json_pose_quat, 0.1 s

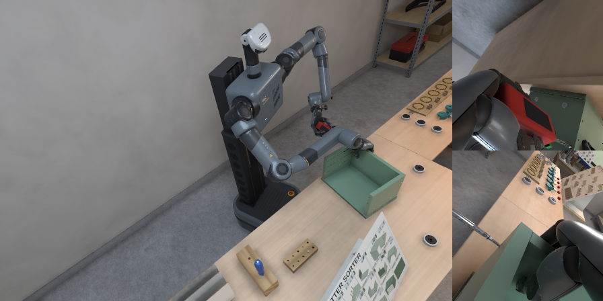R 544 89 117, 1 2 -100, 47 88 2, 9, tips 16 34 123, 25 60 125, 6 60 124, -14 60 121. L 348 196 130, 87 -49 1, 36 67 65, 36, tips 17 -22 123, 26 -72 125, 6 -76 124, -14 -66 121. Base. Camera 668 -935 1187, -51 51 -69, 81 55 -20
{"right": {"position": [0.544, 0.089, 0.117], "rotation": [0.002, 0.242, 0.970, 0.011], "gripper": 0.009, "thumb": [0.016, 0.034, 0.123], "index": [0.025, 0.060, 0.125], "middle": [0.006, 0.060, 0.124], "ring": [-0.014, 0.060, 0.121]}, "left": {"position": [0.348, 0.196, 0.130], "rotation": [0.707, 0.400, 0.579, 0.070], "gripper": 0.036, "thumb": [0.017, -0.022, 0.123], "index": [0.026, -0.072, 0.125], "middle": [0.006, -0.076, 0.124], "ring": [-0.014, -0.066, 0.121]}, "base": [0.000, 0.000, 0.000]}

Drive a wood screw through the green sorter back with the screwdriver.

{"right": {"position": [0.543, 0.088, 0.102], "rotation": [-0.004, 0.243, 0.970, 0.005], "gripper": 0.000, "thumb": [0.024, 0.079, 0.096], "index": [0.023, 0.032, 0.111], "middle": [0.006, 0.045, 0.118], "ring": [-0.013, 0.054, 0.119]}, "left": {"position": [0.354, 0.194, 0.129], "rotation": [0.706, 0.400, 0.580, 0.069], "gripper": 0.021, "thumb": [0.023, -0.065, 0.105], "index": [0.023, -0.040, 0.113], "middle": [0.006, -0.056, 0.117]}}
